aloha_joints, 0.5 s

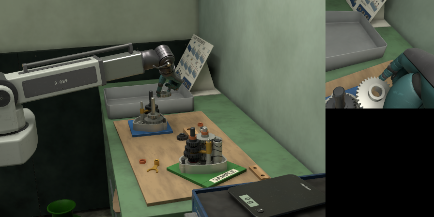R joints -12 94 133 35 -72 -25, 670 265 162, -27 27 -93, 76 64 -3, 29, tips 16 12 122, 15 79 123, 7 32 70, -8 29 64, -17 31 56. Torso joints 680. Base. Camera 305 -1557 695, 18 93 -31, 98 -20 -4
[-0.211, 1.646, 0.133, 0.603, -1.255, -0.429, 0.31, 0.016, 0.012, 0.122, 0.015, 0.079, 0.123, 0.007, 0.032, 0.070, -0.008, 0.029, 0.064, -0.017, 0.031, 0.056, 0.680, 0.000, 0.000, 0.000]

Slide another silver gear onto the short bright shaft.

[-0.198, 1.677, 0.117, 0.570, -1.257, -0.367, 0.14, 0.016, 0.031, 0.119, 0.017, 0.056, 0.120, 0.007, 0.032, 0.070, -0.008, 0.029, 0.063, -0.016, 0.030, 0.057, 0.680, 0.000, 0.000, 0.000]
